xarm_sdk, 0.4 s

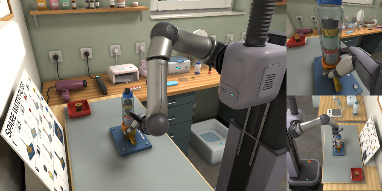R 463 -124 70, 54 -50 -67, -67 -74 1, 55, tips 13 6 105, 20 74 106, 5 74 105, -8 35 47. Base. Camera 652 501 533, -33 -83 -45, -93 37 -1
arm.set_servo_cartesian([462.6, -124.0, 70.0, 179.5, -47.8, -42.0])
arm.set_gripper_position(585)
arm.move_thumb(12.9, 5.6, 104.6)
arm.move_index(19.9, 73.6, 105.6)
arm.move_middle(4.9, 73.7, 104.9)
arm.move_ring(-8.1, 35.0, 47.3)
base.move(0.0, 0.0, 0.0)

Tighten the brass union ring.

arm.set_servo_cartesian([462.8, -127.6, 70.5, 179.6, -47.9, 12.1])
arm.set_gripper_position(767)
arm.move_thumb(13.0, -3.8, 104.6)
arm.move_index(19.9, 81.5, 105.6)
arm.move_middle(4.9, 82.2, 104.9)
arm.move_ring(-8.1, 34.1, 52.6)
base.move(0.0, 0.1, 0.0)
